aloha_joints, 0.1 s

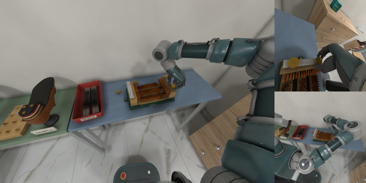R joints 116 43 -121 98 96 -111 162, 496 -268 918, 0 0 -100, -41 -91 0, 23, tips 16 28 124, 24 65 126, 6 65 125, -10 43 56, -22 42 51. Torso joints 580. Base. Camera 131 -12 1300, 66 -7 -75, -11 -99 0
[2.033, 0.745, -2.112, 1.712, 1.682, -1.934, 2.823, 0.24, 0.016, 0.028, 0.124, 0.024, 0.065, 0.126, 0.006, 0.065, 0.125, -0.010, 0.043, 0.056, -0.022, 0.042, 0.051, 0.580, 0.000, 0.000, 0.000]

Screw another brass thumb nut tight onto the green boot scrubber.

[2.076, 0.783, -2.136, 1.829, 1.549, -1.865, 2.610, 0.26, 0.015, 0.027, 0.124, 0.024, 0.066, 0.126, 0.006, 0.067, 0.125, -0.010, 0.043, 0.056, -0.021, 0.042, 0.051, 0.580, 0.000, 0.000, 0.000]
